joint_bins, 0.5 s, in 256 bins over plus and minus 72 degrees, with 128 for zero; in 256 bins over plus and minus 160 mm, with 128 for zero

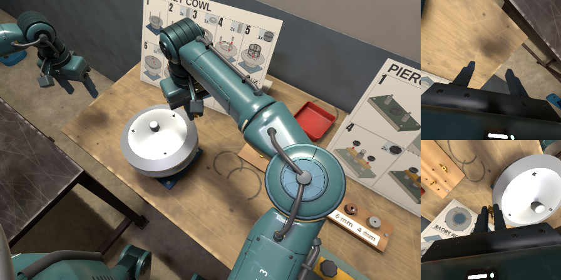R joints 108 11 -99 71 109 -91 10, 515 -23 180, 0 0 -100, -76 66 0, 13. L joints 116 52 -122 85 -73 82 -143, 508 342 119, -1 0 -100, -17 99 0, 68. Torso joints 370. Base. Camera 205 -221 690, 43 23 -87, 38 -92 -5

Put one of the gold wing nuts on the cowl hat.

123 111 132 114 124 128 107 21 128 128 128 128 128 128 128 157 128 128 128 128
